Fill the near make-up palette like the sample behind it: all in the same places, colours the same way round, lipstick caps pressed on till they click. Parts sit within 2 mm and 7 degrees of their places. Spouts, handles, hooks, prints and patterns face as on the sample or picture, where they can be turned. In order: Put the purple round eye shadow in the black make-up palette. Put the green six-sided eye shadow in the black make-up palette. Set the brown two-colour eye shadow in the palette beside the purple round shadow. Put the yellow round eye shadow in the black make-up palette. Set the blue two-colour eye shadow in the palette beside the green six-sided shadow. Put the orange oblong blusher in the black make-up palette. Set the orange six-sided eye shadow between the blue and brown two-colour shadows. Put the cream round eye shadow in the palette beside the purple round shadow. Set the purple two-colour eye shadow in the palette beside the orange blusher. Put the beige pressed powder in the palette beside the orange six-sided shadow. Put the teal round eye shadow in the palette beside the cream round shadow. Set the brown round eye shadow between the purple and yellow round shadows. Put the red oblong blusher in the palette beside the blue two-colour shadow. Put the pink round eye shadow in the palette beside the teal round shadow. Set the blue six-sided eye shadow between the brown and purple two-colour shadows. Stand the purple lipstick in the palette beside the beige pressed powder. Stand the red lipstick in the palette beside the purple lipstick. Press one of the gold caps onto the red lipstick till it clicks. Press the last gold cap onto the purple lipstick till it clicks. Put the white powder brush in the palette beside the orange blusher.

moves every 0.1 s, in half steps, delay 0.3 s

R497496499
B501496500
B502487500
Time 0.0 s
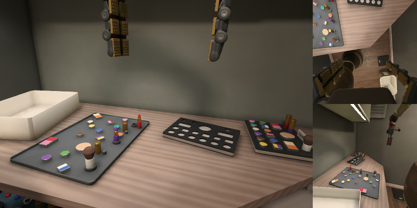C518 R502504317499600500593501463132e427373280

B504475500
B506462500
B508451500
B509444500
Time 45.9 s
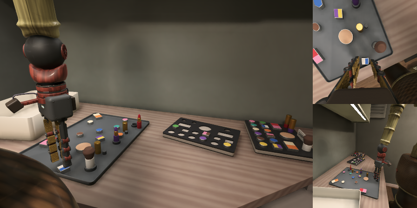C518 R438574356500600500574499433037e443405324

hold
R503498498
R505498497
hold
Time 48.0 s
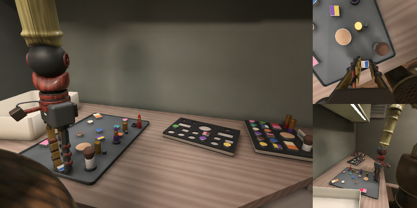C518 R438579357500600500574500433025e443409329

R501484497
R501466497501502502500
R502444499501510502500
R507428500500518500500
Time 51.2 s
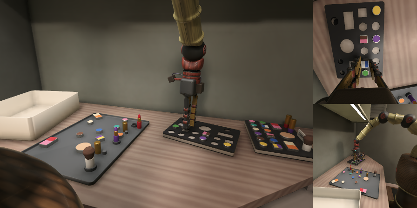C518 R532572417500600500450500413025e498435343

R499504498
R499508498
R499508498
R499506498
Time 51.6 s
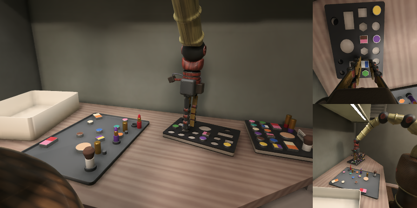C518 R533573417500600500450500413025e498436343

R499506498
R499506498
R501506497
hold
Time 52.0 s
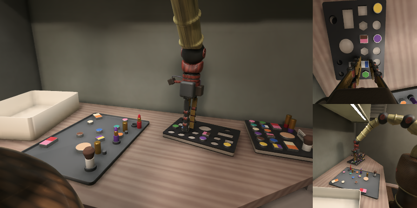C518 R532575417500600500450500413025e498437344

hold
R499498496500500500510
R499498496500500500504
hold
hold
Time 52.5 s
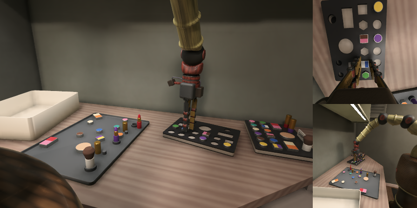C518 R532576417500600500450500413025e498438344

hold
hold
hold
hold
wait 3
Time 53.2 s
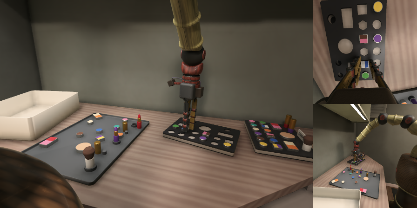C518 R532577417500600500450500413029e498438344

hold
R499496498
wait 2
R499486498
R496474498500498500500
R485460503500484500500
R470454509500470500514
R449452518500458500500
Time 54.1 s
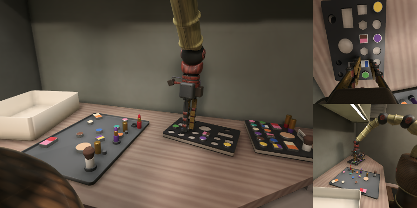C518 R532574417500600500451500413029e498436344

R429458524500450500500
R416466529500444500500
R407474530500440500500
R405478531500436500500
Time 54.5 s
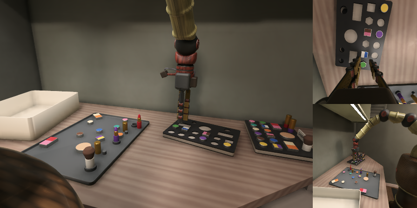C518 R522566420500600500476500403030e491430344

R405480531500432500500
R406484533498428501500
R406486533500426500500
R406492533500426500500
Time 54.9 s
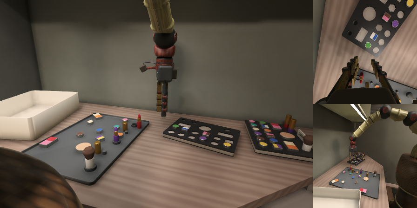C518 R503562427500600500522500402043e480427346

R405494531501424502500
R405496531499422503500
R406496533501422502500
R405498531500424500500
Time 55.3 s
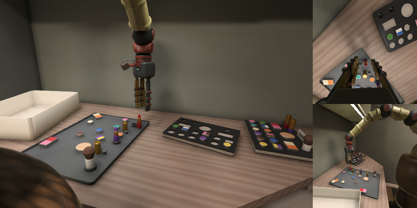C518 R483561434500600500569500428043e469429350

R405502531500426500500
R405506531501428502500
R408510532501430502500
R408514532501434502500
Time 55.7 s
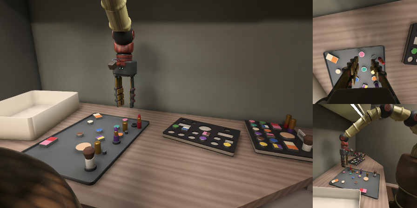C518 R463561441501600499597499475043e458433353

R411520530500438500500
R420528526501442502500
R434530521501446502500
R454532515501454502500
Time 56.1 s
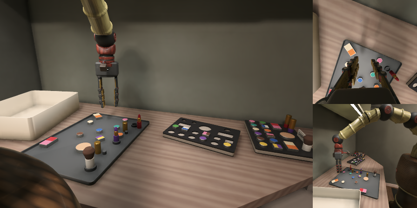C518 R443565448500600499597500522043e448441357

R472530509503462501500
R487522502503478501500
R496512498501492502500
R501504497
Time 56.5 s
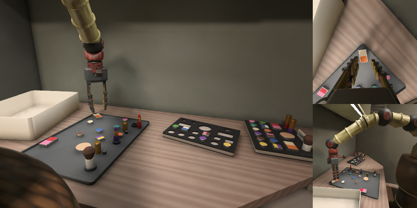C518 R432572452500600499584500554043e442451360

hold
hold
hold
hold
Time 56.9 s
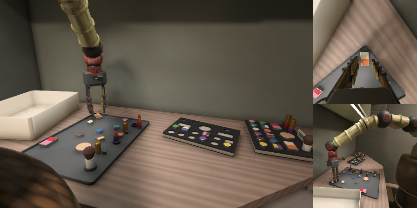C518 R432574452500600500582501557043e442453360

hold
R502494496
hold
R501494494
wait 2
R502506496
R501516497500498500500
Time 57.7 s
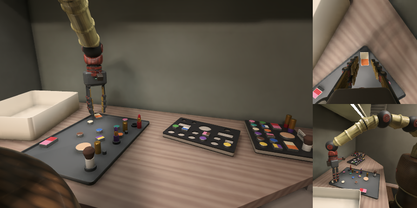C518 R432574452499600500582501557043e442452360

R499520496
R501512497502500499480
R501506494
R501500494500500500500
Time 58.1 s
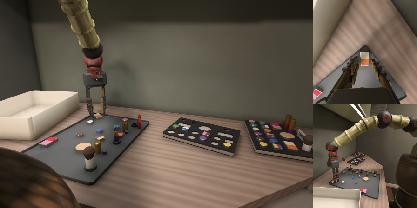C518 R432577452500600500582501557043e442455361

hold
hold
hold
hold
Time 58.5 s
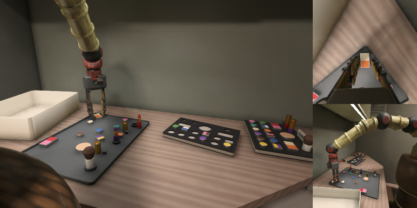C518 R431579452500600500582500557040e442456361

hold
R502496496500500500492
hold
hold
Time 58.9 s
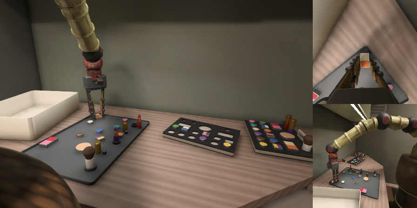C518 R431579452500600500582500557030e442456361

R502482496
R507468493
R524448489501498502500
R545440481500494500500
R574438473500492500500
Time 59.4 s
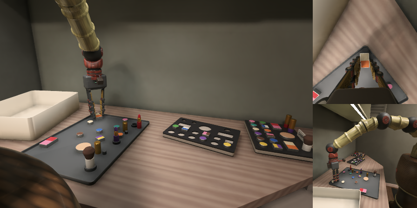C518 R432576452500600500582500557030e442453360

R597446465500492500500
R615454460500492500500
R624462458497490499500
R628470456497490499500
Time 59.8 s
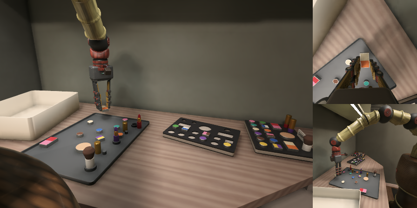C518 R446565447500600501579500561030e450440356

R629476455499490498500
R629480455499488498500
R631484454499488498500
R631488454500488500500
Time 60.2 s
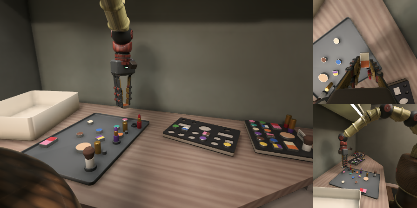C518 R472559440499600500575501567030e464431351

R631492454500488500500
R629494455499486498500
R630496457501486497500
R630500457501488497500
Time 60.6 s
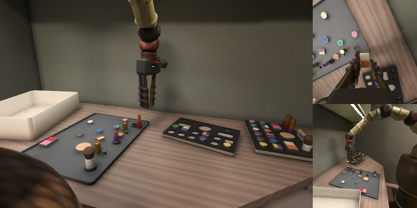C518 R499557431499600500568501573030e478427347

R631502454500490500500
R629506455500490500500
R629512455500488500500
R629518455501488497500
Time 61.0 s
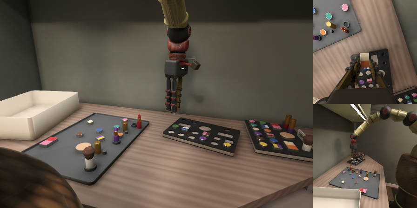C518 R526558423499600500561501579030e492428342

R626520457501490497500
R614526461501492497500
R594530464501492497500
R568534472501492497500
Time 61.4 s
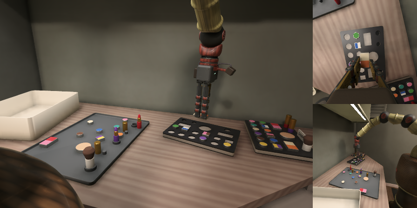C518 R553562414499600500555501584030e507435338

R546532483501494497500
R522526492
R507518495
R498506497500500500500
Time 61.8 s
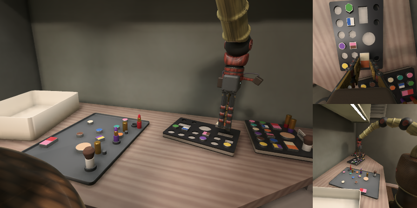C518 R569569409499600500550501586030e516444336

hold
R497494499
Re506510508
hold
